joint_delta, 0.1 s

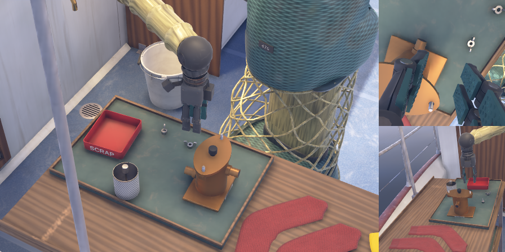R joints 114 17 83 93 114 89 -40, 697 114 1046, -1 1 -100, -91 -42 1, 45. Torso joints 517. Camera 1635 905 2259, -53 -46 -71, -66 75 1

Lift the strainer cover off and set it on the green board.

R499440506432502504536500
